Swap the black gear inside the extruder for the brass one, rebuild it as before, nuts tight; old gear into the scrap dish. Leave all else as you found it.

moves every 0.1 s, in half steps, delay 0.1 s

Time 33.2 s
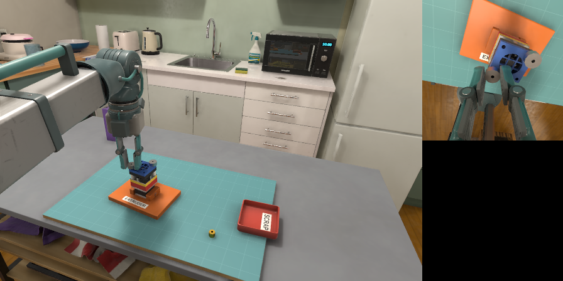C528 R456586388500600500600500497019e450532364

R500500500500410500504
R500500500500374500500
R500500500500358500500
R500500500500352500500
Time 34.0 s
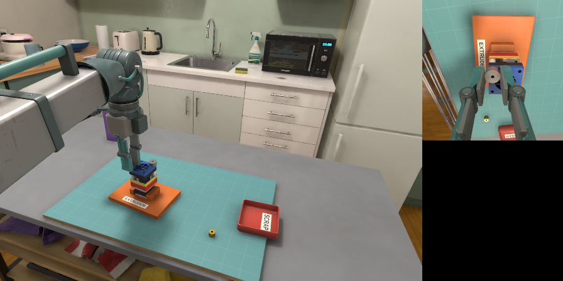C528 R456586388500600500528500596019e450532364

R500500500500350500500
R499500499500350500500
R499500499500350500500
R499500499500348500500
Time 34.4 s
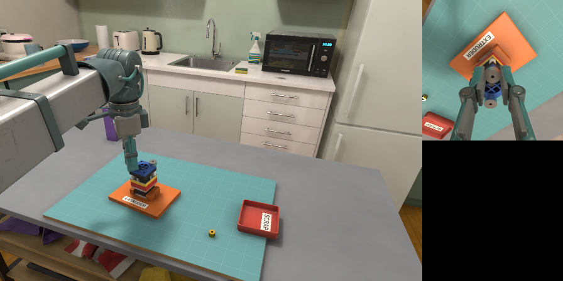C528 R456586388500600500448500585019e450532364

R499500499500348500500
R499500499500348500500
R499500499500350500500
R499500499500350500500
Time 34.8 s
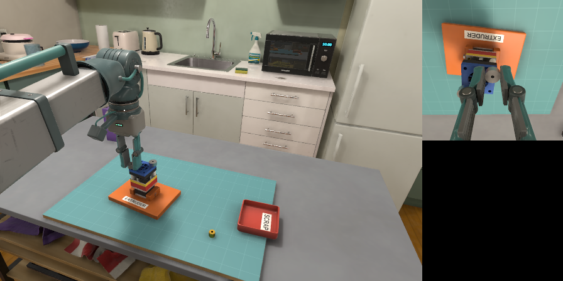C528 R456586388500600500402500518019e450532364

R499500499500350500500
R501500499500350500500
R501500499500350500500
R501500499500350500500
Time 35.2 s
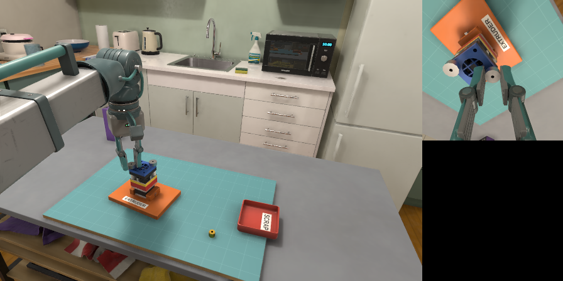C528 R456586388500600500421500439019e450532364

R500500500500350500500
R500500500500348500500
R500500500500348500500
R500500500500348500500
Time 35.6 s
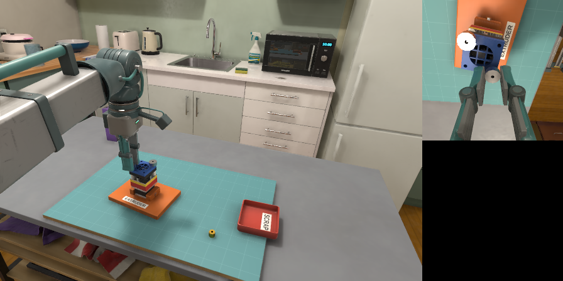C528 R456586388500600500503500400019e450532364

R500500500500350500500
R500500500500350500500
R500498500500358500500
R500494500500396500500
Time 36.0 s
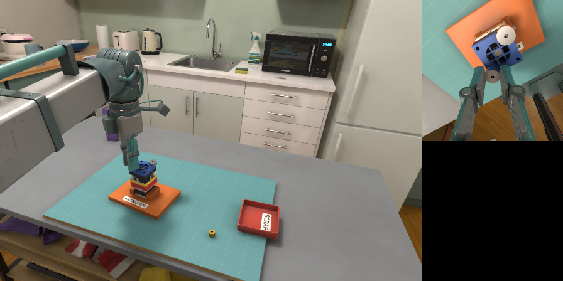C528 R456586388500600500575500434019e450532364

R500492500500440500500
R500490500
hold
hold
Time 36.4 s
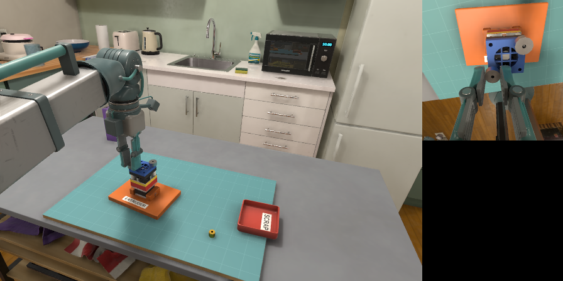C528 R456586388500600500590500456019e450532364

hold
hold
R499498499
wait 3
R500498500500500500510
R500498500500500500508
hold
